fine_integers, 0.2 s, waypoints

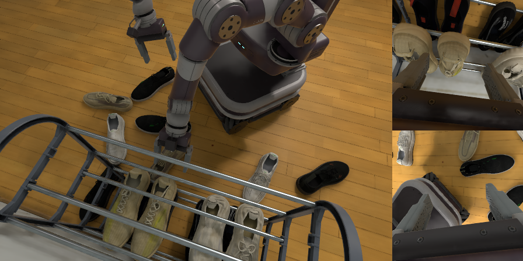R 421 -35 455, -6 36 -93, 81 -53 -25, 94. L 541 296 321, 41 44 -80, -72 70 1, 94. Camera 574 552 1063, -20 -40 -90, -89 45 0
42080,-3486,45540,-24757,-12799,-1607,9400,54064,29630,32051,-9795,23323,3452,9400

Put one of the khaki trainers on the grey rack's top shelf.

42084,-3489,45530,-24756,-12802,-1614,9400,56422,31169,29537,-9904,23266,3477,9400
